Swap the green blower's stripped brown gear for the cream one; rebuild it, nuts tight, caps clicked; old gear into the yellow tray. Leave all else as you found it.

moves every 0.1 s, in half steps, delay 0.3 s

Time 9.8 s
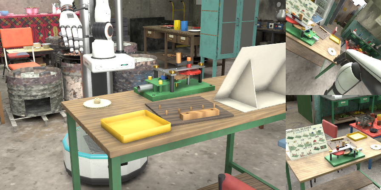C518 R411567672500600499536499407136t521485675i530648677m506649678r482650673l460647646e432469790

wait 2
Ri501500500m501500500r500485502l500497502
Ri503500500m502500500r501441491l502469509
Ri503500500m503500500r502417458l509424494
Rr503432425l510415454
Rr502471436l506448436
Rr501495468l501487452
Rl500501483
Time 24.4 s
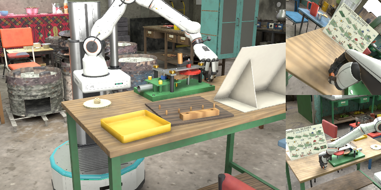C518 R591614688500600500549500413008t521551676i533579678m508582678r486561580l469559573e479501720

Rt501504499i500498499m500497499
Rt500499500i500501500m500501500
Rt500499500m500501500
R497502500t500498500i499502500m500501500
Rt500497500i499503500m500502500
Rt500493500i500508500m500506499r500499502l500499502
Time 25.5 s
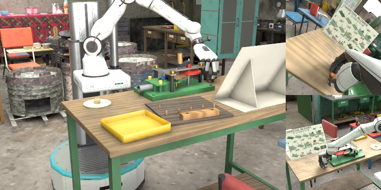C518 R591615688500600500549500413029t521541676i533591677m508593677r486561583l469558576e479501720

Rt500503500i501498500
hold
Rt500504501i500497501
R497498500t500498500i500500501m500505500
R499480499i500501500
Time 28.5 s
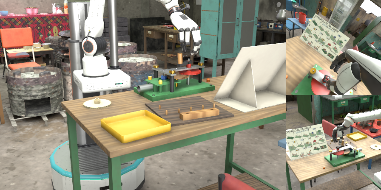C518 R558569651506600504555500416044t521533677i534599678m509599678r486557594l470556585e440485717

R497542500t500505500i500495500m500494500
R497532500t500504500i500496500m500494500
R497516500t500504500i500495500m500494500
Rt500504500i500495500m500494500
Rt500499500i500495500m500499499
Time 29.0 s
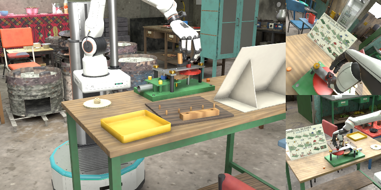C518 R557580651504600504564500424031t521540677i534593678m509591678r486557594l470556585e441485715

Ri500495500m500500499
Ri500498500
Rt501518495i499494498m499491497r500500498l501500498
Rt503534489i497487495m499484493r500500496l501500496
R499498501t505545483i496481493m499479491r500500496
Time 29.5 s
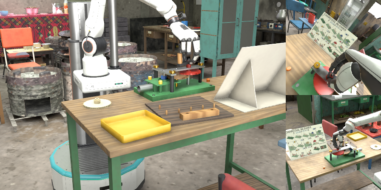C518 R557581651505600504564500423026t521540677i534587678m509588678r486557594l470556585e441485715

R500494503496500504500t504543483r500500496l501501496
R501492501493500507500i497480492m499479490r500500496l501501496
R501486501493500507500t504541483r500500496
R500478500496500504500r500501496l500501497
R499470501r500501496l500501497
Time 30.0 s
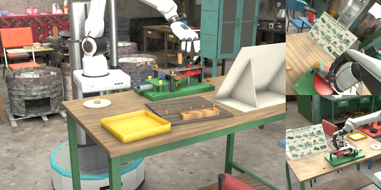C518 R558581651503600502564500423021t522544676i533587678m509587678r486557588l470556580e442485715

R500464500
R504456496r499501497l500501497
R509456490500502500500
R522476476500504500500
R532504465500506500500i497481493r500502499l500501499
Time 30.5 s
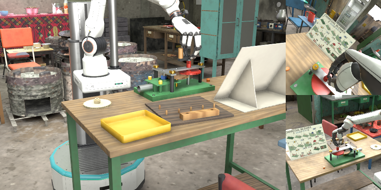C518 R558574651500600500564500423021t522544676i533587678m510587678r487558583l470558575e442485716

R542534454500508500500
R549552447499508499500
R550566446499508499500m497478490r499502499l500500499
R547574448499508499500
R543576453499508499500
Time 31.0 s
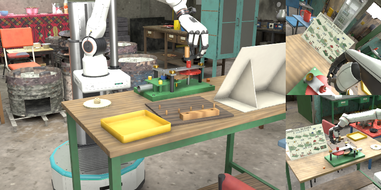C518 R567574642499600500560501420021t522544676i533587678m510587678r486560580l469560573e450488711

R541578456497508497500
R539582457497508497500
R535584462497508497500
R527576471497508497500
R519568479497508497500
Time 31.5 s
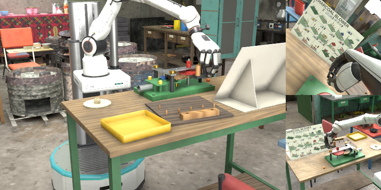C518 R580595628499600501554501416021t522544676i533587678m507586678r485561579l468559572e469498700

R508552488
R500536497
R497516500t503540484
hold
hold
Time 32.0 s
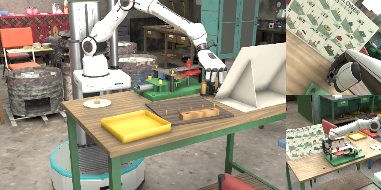C518 R586614622499600500549501413021t522544676i533587678m507586678r485561579l468559572e480509693

Rt501521494i499490497m500489496
R497502500t501500500i500499500m500499500
R496500502t500499500i500501500m500501500
R496500502t500499500i500502500m500502500
R497498503t500499500i500502500
R497494503t500498500i500503500m500502500
R499478501t500492500i500509500m500510500r500497504l501498504
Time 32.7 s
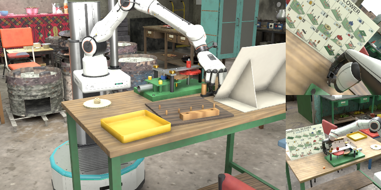C518 R586614622500600500549500413025t522541677i533588678m507587679r485561579l468559572e481510693

R497458500t500492500i500510500m501511499r501496505
R497434500t500495500i501506500r500498509l501497508
R497422500m501502500r500499506l500499505
R499420501l501499503
R499426501r500500503l501500502
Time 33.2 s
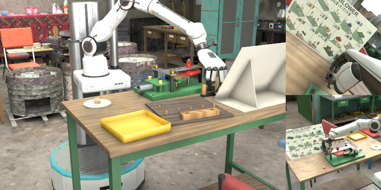C518 R586610622500600500549500413041t522535677i533597678m508597678r486558583l469558575e480508694

R499440501r500500503l501500502
R497458500r500500503l500500502
R497478500r500500503l500500502
Rl501500502
hold
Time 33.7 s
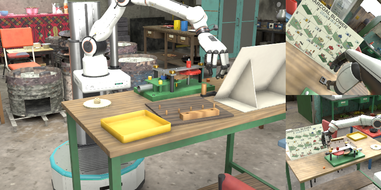C518 R586591622500600500549500413044t522533677i534599678m508599678r486557591l469556582e476504696

hold
Ri500501500
Rt500495501i499508502m500495497
Rt499481503i496524504m499476480l500499501
Rt500464501i495538501m499466456
Rt500460497i493537496m500471444
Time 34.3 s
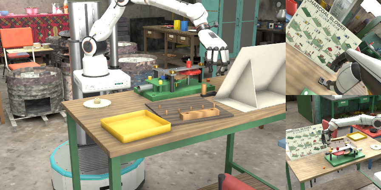C518 R586588622500600500549500413045t522533677i534600678m508599678r486557594l470556584e475504696

Rt501471495i492523494m501490457
Rt500486497i493510497m501500476
Rt500495499m501500489
Rm501499494
Rm500499497
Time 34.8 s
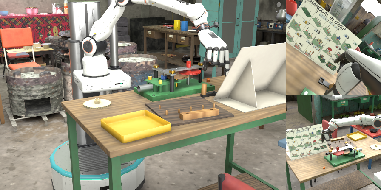C518 R586589622500600500549500413095t521487675i524644678m508562614r486557594l470555585e475504696

R496496502t500508502i500498501
R480484501t500513502i500492502
R460470502t500515501i500489502
R434464504t500511500i500490500
R413470509t500509499i500495498
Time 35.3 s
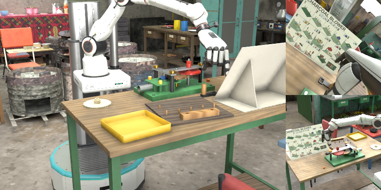C518 R585588622499600500549500413094t521489676i521647677m509562605r486557594l470555585e475504696

R399476516t500511500
R395478523t500512500i500494499
R395484531t500512500i500489500
R395488537t500509499i500487500
R400490541t500508495i500488499
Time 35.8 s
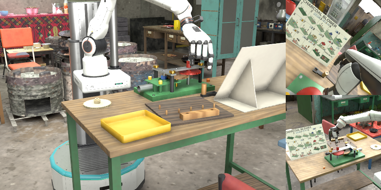C518 R564581625501600499549499413066t521509677i522631678m509562605r486557594l470555585e460493702

R400490544t500509489i500488491
R399494548t501509484i501488484
R402496551t500504490i502488481
R410498550t501504490i502490488
R420500546t502507493i501497495
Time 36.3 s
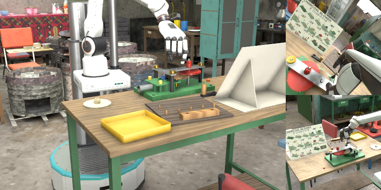C518 R537578635501600499549498413038t522526668i522609672m509562605r486557594l470555585e436484716

R438504535t501505495i500498499
R459506524
R478504512
Rt500501500
hold
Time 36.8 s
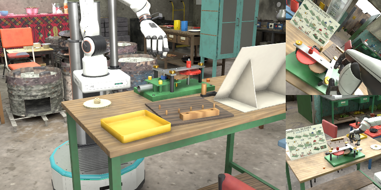C518 R517579647501600499549498413024t524535655i524598656m509562605r486557594l470555585e415484730

Rt500502500
hold
hold
R488508495
R478518491501500499500
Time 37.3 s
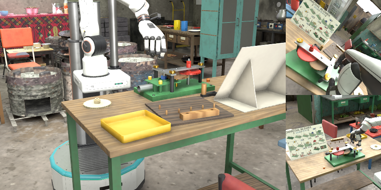C518 R515579648500600500549500413022t523536655i524598656m509562605r486557594l470555585e414485732

R471526487
R473528488
R481532491
R490532499
R491522519
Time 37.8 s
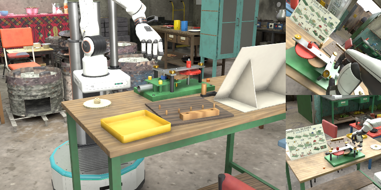C518 R511584646500600500549500413022t523536655i524598656m509562605r486557594l470555585e414485733

R493506537
R514498532
R535498521
R541500529
R537502542i501496499
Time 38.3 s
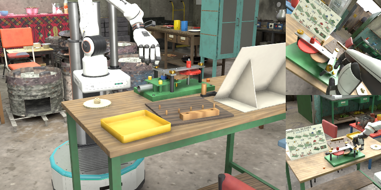C518 R509589650501600500549500413022t523536655i524598656m509562605r486557594l470555585e412485734

R535504516i501493499
R533504473i501490498
R526500451i500498500
R511498453
R483498468i500501500
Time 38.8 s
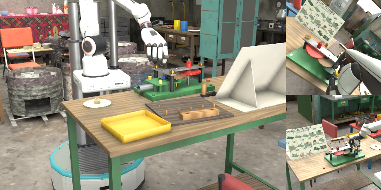C518 R519589655500600500549500413021t523536655i524597656m509562605r486557594l470555585e415484729

R462498479i500501500
R453498468
R454500455t492503499
R461502483t493508498
R464504521t496509497
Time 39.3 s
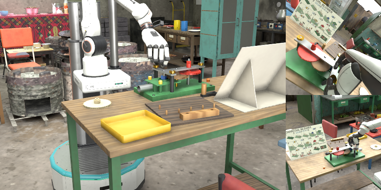C518 R518589646500600501549501413026t530531656i524597657m509562605r486557594l470555585e420484727

R469498548t501502499
R484496547t502499500
R513498531
R536500520
R542500531
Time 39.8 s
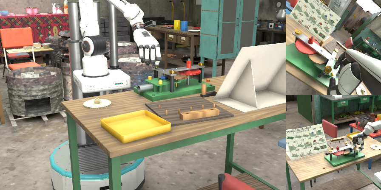C518 R508589648501600500549499413020t522538654i524597657m509562605r486557594l470555585e413485733

R536502544
R533504517i501494498
R531504475i501491497
R526502451i500498499
R512500451
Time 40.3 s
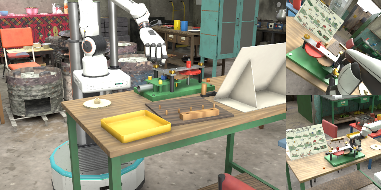C518 R517589656500600500549500413023t523537654i523601658m509562605r486557594l470555585e413485731

R484498467i500501501
R461496480
R452498469
R456500457t492503499
R462500482t493507499
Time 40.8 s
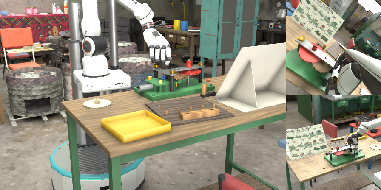C518 R520589647500600501549501413023t529535655i524597656m509562605r486557594l470555585e422484726

R464502521t496509498
R469500548t501502500
R484498547
R513500531t502498500
R535500521t501499500
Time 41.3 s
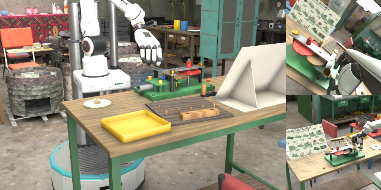C518 R509589645501600500549500413020t521538655i524597657m509562605r486557594l470555585e416484731

R542500531
R537502542
R533504514i501493498
R533504476i501491498
R526500454i500498500
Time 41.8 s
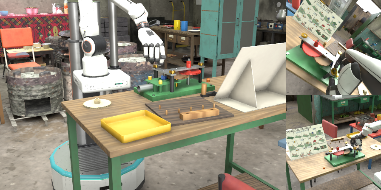C518 R515588654501600499549499413025t524536655i523604658m509562605r486557594l470555585e413485731

R512500454
R483498468i500501500
R461498478
R453498468
R457500455t492504499
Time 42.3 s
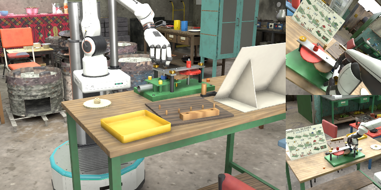C518 R521589647500600501549501413021t525536655i524596657m509562605r486557594l470555585e422484726

R461502483t493508498
R464504521t496509497
R469498548t501502499
R485496549t502499500
R513500533
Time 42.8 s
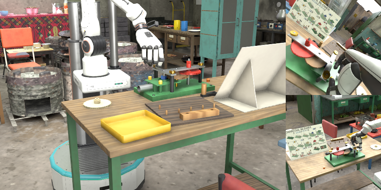C518 R511589643500600501549500413021t522537655i524597656m509562605r486557594l470555585e419484729

R535502521
R541500529
R536502544
R535504516i501493499
R533504476i501491498
